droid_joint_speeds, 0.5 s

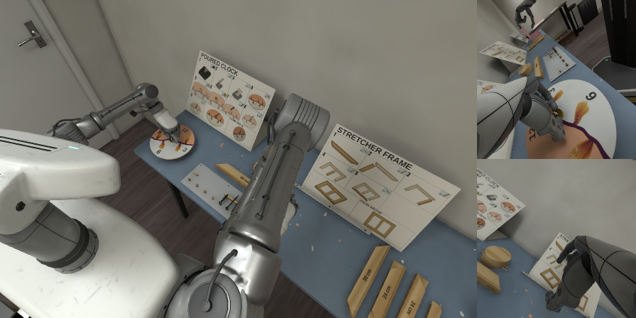R joints 101 17 -146 144 -159 114 -2, 457 -230 192, 52 -9 -85, 84 -11 53, 41, tips 12 11 130, 16 90 132, 6 47 80, -11 44 72. L joints 33 48 -29 78 93 -84 -82, 600 355 46, 1 0 -100, 16 99 0, 7, tips 17 -35 121, 19 -68 123, 7 -47 73, -11 -45 65. Torso joints 872. Base. Camera 66 -275 1004, 50 27 -82, 47 -88 -1

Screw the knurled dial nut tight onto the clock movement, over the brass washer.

[0.01, 0.00, 0.00, 0.01, 0.01, 0.01, 0.00, 0.60, 0.000, 0.000, 0.000, 0.000, 0.000, 0.000, 0.000, 0.000, 0.000, 0.000, 0.000, 0.000, 0.57, -0.17, -0.81, -0.44, 0.01, -0.65, -1.64, 1.00, 0.000, 0.000, 0.000, 0.000, 0.000, 0.000, 0.000, 0.000, 0.000, 0.000, 0.000, 0.000, -0.003, 0.000, 0.000, 0.000]
